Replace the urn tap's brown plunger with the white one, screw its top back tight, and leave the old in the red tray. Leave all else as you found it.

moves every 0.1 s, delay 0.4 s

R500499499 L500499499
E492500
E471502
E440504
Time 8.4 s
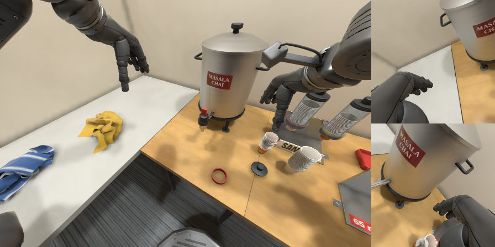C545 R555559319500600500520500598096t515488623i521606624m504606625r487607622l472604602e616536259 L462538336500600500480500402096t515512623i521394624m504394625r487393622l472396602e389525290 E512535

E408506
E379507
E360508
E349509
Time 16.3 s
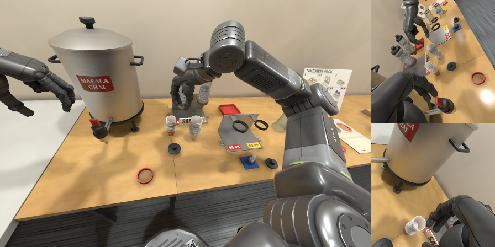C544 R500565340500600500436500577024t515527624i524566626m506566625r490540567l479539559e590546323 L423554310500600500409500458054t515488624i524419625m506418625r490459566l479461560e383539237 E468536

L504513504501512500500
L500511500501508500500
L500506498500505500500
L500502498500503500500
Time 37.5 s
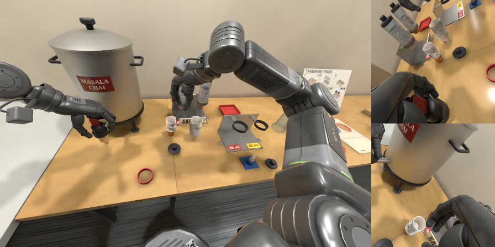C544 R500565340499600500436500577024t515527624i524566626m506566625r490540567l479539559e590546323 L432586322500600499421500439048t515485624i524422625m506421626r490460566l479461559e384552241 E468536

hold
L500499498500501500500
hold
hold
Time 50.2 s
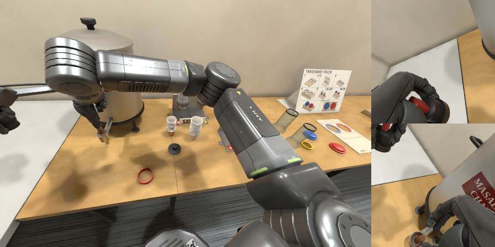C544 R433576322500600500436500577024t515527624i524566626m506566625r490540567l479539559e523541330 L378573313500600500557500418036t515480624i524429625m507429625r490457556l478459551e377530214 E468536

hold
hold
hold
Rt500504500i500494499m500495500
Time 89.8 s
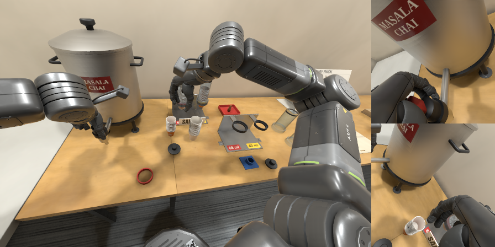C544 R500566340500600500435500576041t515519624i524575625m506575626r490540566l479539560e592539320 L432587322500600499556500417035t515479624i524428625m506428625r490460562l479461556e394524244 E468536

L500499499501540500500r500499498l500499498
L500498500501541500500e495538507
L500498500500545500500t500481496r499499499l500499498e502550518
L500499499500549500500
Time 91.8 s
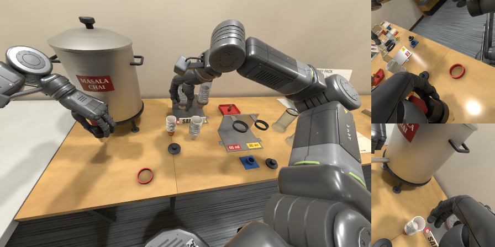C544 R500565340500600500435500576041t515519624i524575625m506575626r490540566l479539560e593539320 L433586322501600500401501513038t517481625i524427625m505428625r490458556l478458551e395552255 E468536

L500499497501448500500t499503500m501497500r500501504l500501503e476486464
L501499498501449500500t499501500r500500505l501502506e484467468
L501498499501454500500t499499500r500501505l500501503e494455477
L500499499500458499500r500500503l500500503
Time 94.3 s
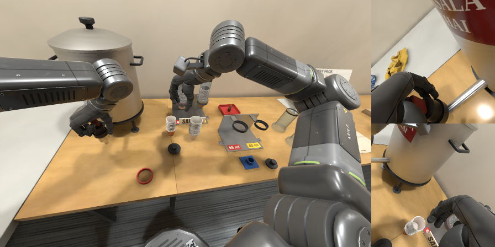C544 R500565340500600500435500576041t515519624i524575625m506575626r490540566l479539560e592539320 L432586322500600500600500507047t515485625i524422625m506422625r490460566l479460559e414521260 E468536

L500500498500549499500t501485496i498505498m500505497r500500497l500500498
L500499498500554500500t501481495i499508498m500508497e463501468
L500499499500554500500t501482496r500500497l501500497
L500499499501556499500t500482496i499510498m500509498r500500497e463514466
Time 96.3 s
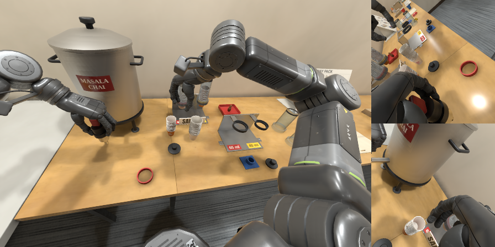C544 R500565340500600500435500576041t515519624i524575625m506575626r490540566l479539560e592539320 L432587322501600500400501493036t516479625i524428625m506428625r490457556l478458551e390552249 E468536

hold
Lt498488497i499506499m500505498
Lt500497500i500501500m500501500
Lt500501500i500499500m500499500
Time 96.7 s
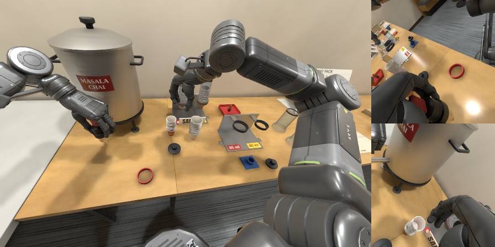C544 R500565340500600500435500576041t515519624i524575625m506575626r490540566l479539560e592539320 L432587322501600500401501513036t517479625i524428625m507428625r490457556l478458550e396553255 E468536

L500498499500497501500t500501500i500498500m500499500
L500499499500487501500t500501500i500498500m500498500e491498490
L500499498500475501500t499502500i500497500m500497500
L499499497500461500500t499504500i500496500m500495500r500501502l500501501
L499500498500451500500t498503500r500504503l501502505e472494464
L500499498500448500500r500502506l500501504
L501498499500450500500t499500500r500501504l500500504e485467470
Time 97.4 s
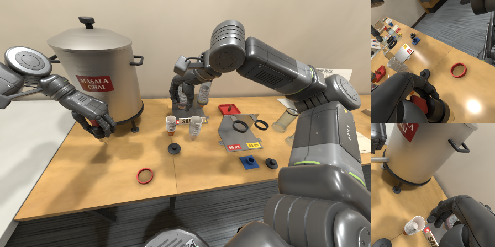C544 R500565340500600500435500576041t515519624i524575625m506575626r490540566l479539560e592539319 L432587322500600500400500505041t517482625i524426625m507426625r490457556l478458550e394552253 E468536

L501498499501454500500r500500503l501501504e496449478
L500498499501457500500r500500502e504450486
L500499498500460499500r500500502l501501503
L500499499500461499500r500500502
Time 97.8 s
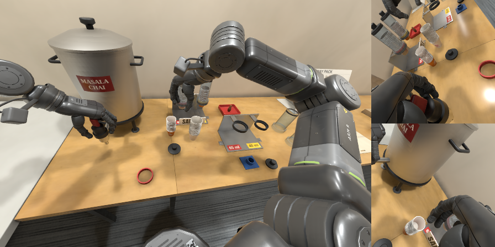C544 R500565340500600500435500576041t515519624i524575625m506575626r490540566l479539560e593539320 L432587322500600499419499441048t516485625i524422625m507422625r490460559l478460554e383550239 E468536

L500499499500461500500r500500502
L500498499500459500500r500500502
L500498499500453500500
L500499500500447500500
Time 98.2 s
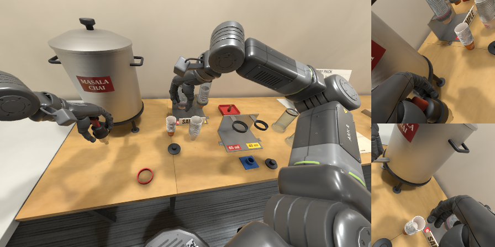C544 R500565340500600500435500576041t515519624i524575625m506575626r490540566l479539560e592539320 L432587322500600500471500404048t515485625i524422625m507421625r490460563l479461558e383531233 E468536

L500499500500445500500e538486535
L500499500500444500500
L500498499500445501500
L501499498500447501500e537503531
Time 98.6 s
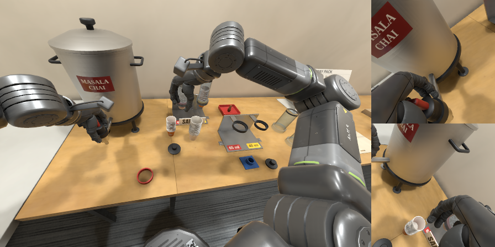C544 R500565340500600500435500576041t515519624i524575625m506575626r490540566l479539560e592539320 L432587322500600499534499406048t515485625i524422625m507421625r490460565l479461559e391522239 E468536

L501499498499457500500
L501500498499469500500
L500500498500485500500
hold
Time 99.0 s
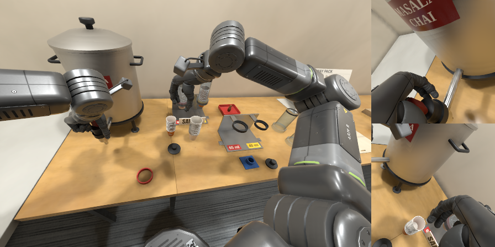C544 R500565340500600500435500576041t515519624i524575625m506575626r490540566l479539560e592539320 L432587322500600501592500461048t515485625i524422625m507421625r490460566l479461559e406518253 E468536

L500499498500500499500
hold
L500499499t500495500i499504500m500504500
Lt500490500i499510500m500510500
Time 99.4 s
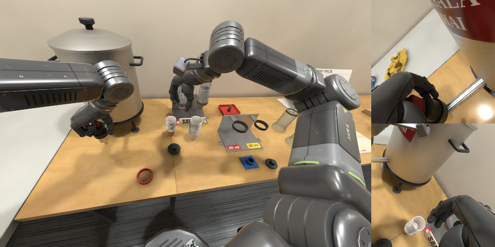C544 R500565340500600500435500576041t515519624i524575625m506575626r490540566l479539560e592539320 L432587322499600500600501507048t515485625i524422625m507421625r490460566l479461559e415521260 E468536

Lt500488500i500512500m500512500
Lt500488500i500506500m500506500
L500499499500504500500t500490498i499503499m499504498
L501499499500512500500t502477493i498509497m499510495r500500498l500500498
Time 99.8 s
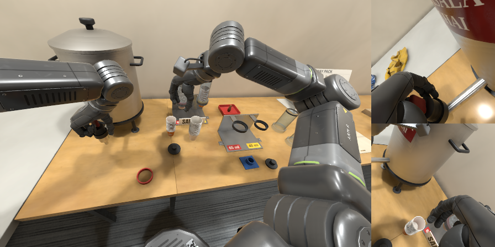C544 R500565340500600500435500576041t515519624i524575625m506575626r490540566l479539560e592539320 L432587322500600500600500507048t515485625i524422625m507422625r490460566l479461559e415521260 E468536

L500500499500521500500t503466487i498517495m499516493r500500497e489493489
L499499499500534500500m500517494r500500497l501500497
L499498499501544500500t503466488i498519495m500518494r500500497
L499499499501549499500r500500497l501499498e466499471
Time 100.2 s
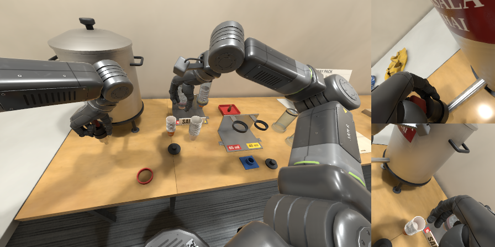C544 R500565340500600500435500576041t515519624i524575625m506575626r490540566l479539560e592539320 L432587322500600500600500506036t515479626i524428626m507428627r490460566l479461559e415521260 E468536

L499499499500551499500r500500497l500500498
L500499499500553500500r500500497l500500498
L500499499500551500500e467515470
L500499499501548500500t502465487r500499498l500499498
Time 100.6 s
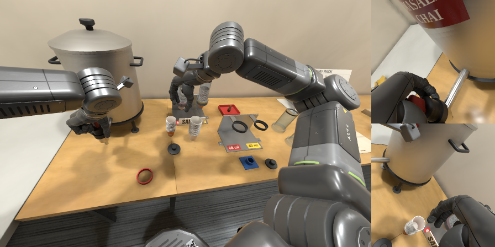C544 R500566340499600500435500576041t515519624i524575625m506575626r490540566l479539560e592539320 L432588322500600500591500458034t516478624i524428625m506428625r490460562l479461556e406519253 E468536

L500499499501545499500
L500499499500542499500
L500499499500540500500r499499499l500499499
L500499499501539500500
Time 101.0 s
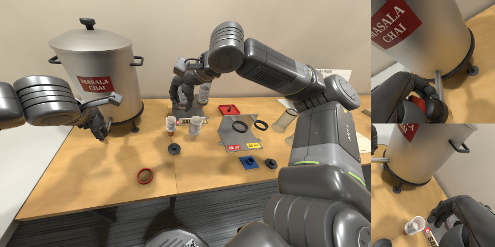C544 R500565341500600500435500576041t515519624i524575625m506575626r490540566l479539560e592539320 L432588322500600499536499407034t516478625i524429625m506429625r490460559l479461554e391522239 E468536

L501498500501542500500e493546509
L500498500500542500500r500499499l500499499e499553517
L500499499500535500500
L501499499501527500500
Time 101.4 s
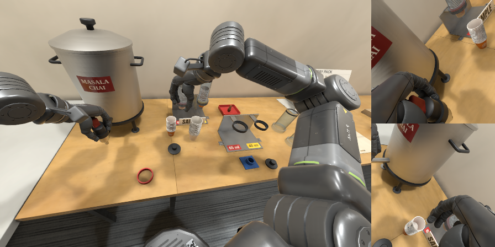C544 R500565341500600500435500576041t515519624i524575625m506575626r490540566l479539560e593539320 L432588322500600499473499404034t516478625i524429625m506429625r490459557l479459552e383532233 E468536

L501498499500520500500
L501498498500517500500t498465487m500515494r500499500
L501499498500515500500
L501498498500514500500
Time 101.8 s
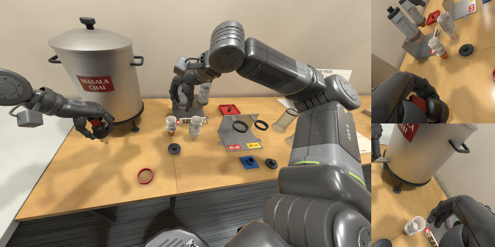C544 R500565340500600500435500576041t515519624i524575625m506575626r490540566l479539560e593539320 L432588322500600500425500434034t518478625i523429625m506429625r490458556l478458551e382549237 E468536

L501498498500511500500t496465487
L501498498500508501500
L501498498500506501500t495465488
L501498498500505500500
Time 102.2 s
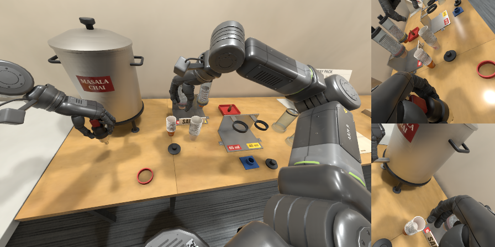C544 R500565340500600500435500576041t515519624i524575625m506575626r490540566l479539560e593539320 L432588322501600500411501455034t519478625i523429625m505430625r490457556l478458551e385552242 E468536

L501498498500505500500t494465487m501515495
L501498498500506500500
L500499498500500500500
Lt492465487
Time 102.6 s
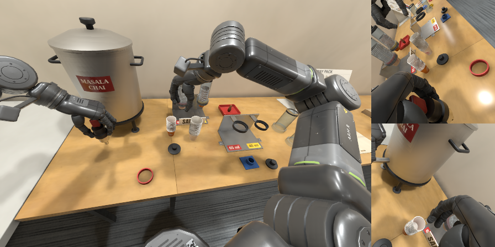C544 R500565340500600500435500576041t515519624i524575625m506575626r490540566l479539560e593539320 L432588322500600500406500467034t519478625i523429625m505430625r490457556l478458551e387553244 E468536

hold
hold
Lt491465487i499518495
Lt494466488i499517495m500514495
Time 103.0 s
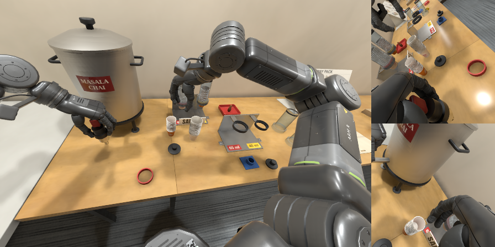C544 R500565340500600500435500576041t515519624i524575625m506575626r490540566l479539560e593539319 L432588322500600500405500469034t520479625i523429625m506430625r490457556l478458551e387553245 E468536

Lt495483496i500508498m501507498
Lt501500500i499500500m501500500
Lt500501500i500499500m500499500
Lt499501500i500499500m500499500
Lt499501500i500498500m500498500
Lt499502500i500497500m500497500
L499494499500498500500t497508499i500492500m500491499r500501504l500500502
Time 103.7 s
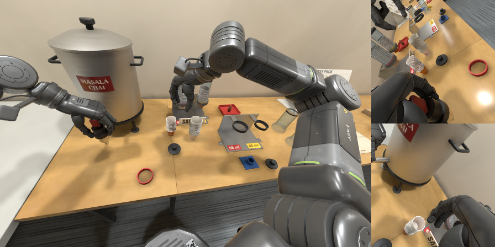C544 R500565340500600500435500576041t515519624i524575625m506575626r490540566l479539560e593539320 L432588322500600500405500468037t521480625i523427626m506429626r490457556l478458551e387553245 E468536

L500486499500495500500t496512500i501487500m500488500l501502505
L500476499500492500500t497509500i501491500m501491500r500503504l501503504
L500468499501489500500t498504500r500501505l501502504
L499465498501487500500r500501505l500500503e497479493
L499464497500485500500r500499503l500500503e498477493
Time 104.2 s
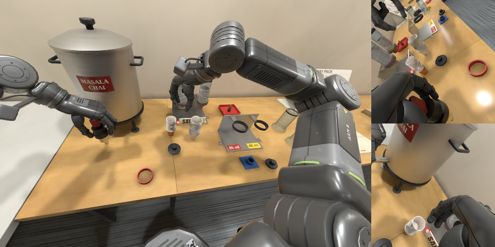C544 R500565340500600500435500576041t515519624i524575625m506575626r490540566l479539560e592539320 L432587322500600500405500468046t519484625i523423626m505424626r490458557l478458552e387553245 E468536

L497468492500485500500t499500500r500500502e495481487
L495473485500485500500
L492480477500484500500l500500501
L490484471500483500500
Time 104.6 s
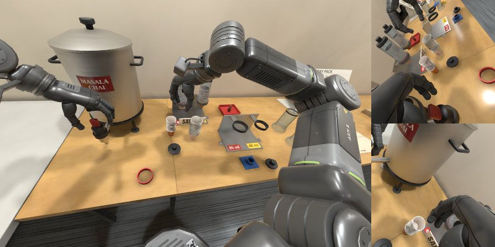C544 R500565340500600500435500576041t515519624i524575625m506575626r490540566l479539560e592539320 L432575322500600500411500454063t516492625i524414626m506415626r490460564l479461557e386546242 E468536

L489487471500484500500
L490489473500486500500
L493492479500489500500
L495494485500492500500
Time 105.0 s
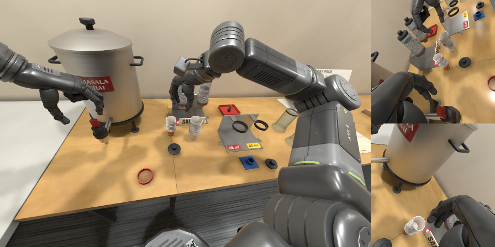C544 R500565340500600500435500576041t515519624i524575625m506575626r490540566l479539560e592539320 L430563316500600500425500434063t515492625i524414626m506415626r490460566l478461559e382539234 E468536

L497496491500496500500
hold
L500498498
hold
